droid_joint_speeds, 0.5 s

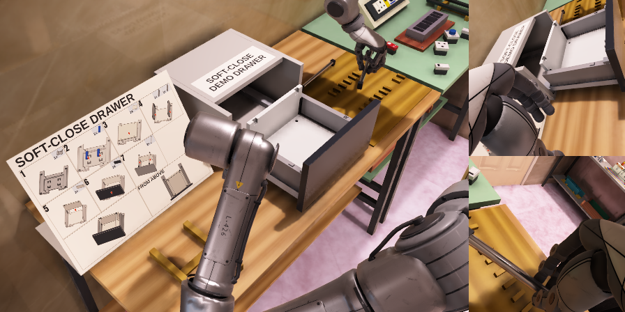R joints 88 63 -120 61 -68 95 -18, 575 -496 140, 0 -1 -100, -92 -40 0, 6, tips 16 37 134, 25 60 135, 6 59 135, -11 47 60. L joints 32 46 -10 139 73 -97 12, 503 193 263, 0 0 -100, -56 83 0, 46, tips 13 -20 134, 25 -82 136, 6 -82 135, -11 -82 131. Torso joints 778. Base. Camera 66 668 976, 47 -52 -71, -74 -67 0

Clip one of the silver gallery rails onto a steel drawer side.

[0.00, 0.07, 0.16, 0.12, 0.54, 0.09, 1.01, 1.00, 0.000, 0.000, 0.000, 0.000, 0.000, 0.000, 0.000, 0.000, 0.000, 0.000, 0.000, 0.000, 0.00, 0.00, 0.00, 0.00, 0.00, 0.00, 0.00, 0.56, 0.000, 0.000, 0.000, 0.000, 0.000, 0.000, 0.000, 0.000, 0.000, 0.000, 0.000, 0.000, 0.000, 0.000, 0.000, 0.000]
